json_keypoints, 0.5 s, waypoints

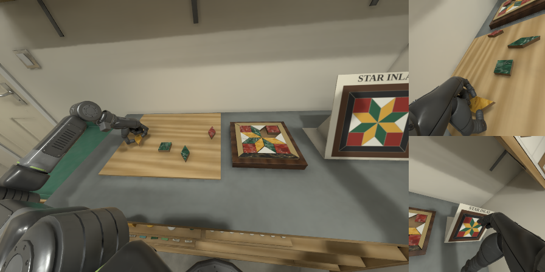R 599 -116 1229, 0 0 -100, 100 0 0, 96, tips 15 -12 123, 21 106 124, 4 106 125, -13 107 122, -28 104 102. L 314 601 883, 0 1 -100, -99 16 0, 18, tips 17 -23 107, 17 -68 108, 7 -44 68, -10 -40 60, -21 -40 54. Base. Head 36 35. Camera 133 55 1291, 58 48 -66, 58 -81 -8
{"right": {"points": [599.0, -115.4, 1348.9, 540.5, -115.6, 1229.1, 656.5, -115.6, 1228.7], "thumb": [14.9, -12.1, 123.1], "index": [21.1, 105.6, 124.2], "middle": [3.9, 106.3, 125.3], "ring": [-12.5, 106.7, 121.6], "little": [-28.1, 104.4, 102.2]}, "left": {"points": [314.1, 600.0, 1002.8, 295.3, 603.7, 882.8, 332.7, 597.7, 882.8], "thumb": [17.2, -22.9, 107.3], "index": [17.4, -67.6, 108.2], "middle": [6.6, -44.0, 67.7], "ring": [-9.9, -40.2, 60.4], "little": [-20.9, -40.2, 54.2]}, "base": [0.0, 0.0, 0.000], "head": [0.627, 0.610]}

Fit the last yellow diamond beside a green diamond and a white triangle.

{"right": {"points": [599.9, -115.7, 1348.6, 541.2, -116.0, 1228.9, 657.2, -115.9, 1228.3]}, "left": {"points": [386.2, 502.1, 1029.4, 374.6, 504.7, 909.4, 396.6, 498.3, 909.3], "thumb": [17.7, -33.6, 103.5], "index": [19.3, -55.9, 103.4], "middle": [6.6, -44.0, 62.7], "ring": [-9.9, -41.2, 57.4], "little": [-21.3, -41.0, 50.9]}}
